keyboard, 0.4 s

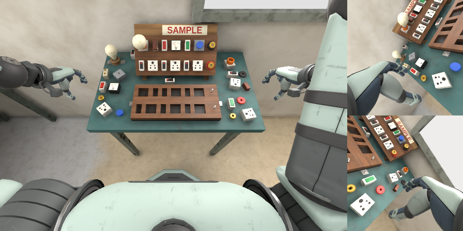R 349 430 325, -1 100 0, -20 0 98, 62, tips 13 2 105, 20 77 106, 5 76 105, -9 34 55. L -341 431 325, 0 100 -1, -22 -1 -98, 62, tips 13 -2 105, 20 -77 105, 5 -77 105, -9 -34 55. Base. Head 0 63. Camera 571, 0 89 45, 100 0 0

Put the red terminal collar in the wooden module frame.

R> a14 f23 w11 q6 x6 thumb 0 3 0 index 0 -3 0 middle 0 -3 0 L> d4 f10 w27 q4 x10 thumb 0 -11 1 index 0 5 0 middle 0 4 -1 ring 0 0 -1
